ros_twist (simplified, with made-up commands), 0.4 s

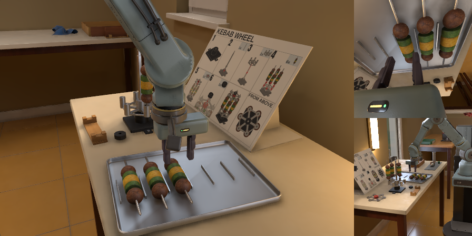R 174 -432 71, -1 -1 -100, 9 100 -1, 40. Base. Camera -280 -243 390, 83 -37 -42, -41 -91 1

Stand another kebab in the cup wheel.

twist: {linear: {x: -0.003, y: 0.001, z: -0.087}, angular: {x: 0.00, y: 0.00, z: 0.00}}
gripper: {position: 0.040}
cmd_vel: {linear: {x: 0.000, y: 0.000}, angular: {z: 0.000}}
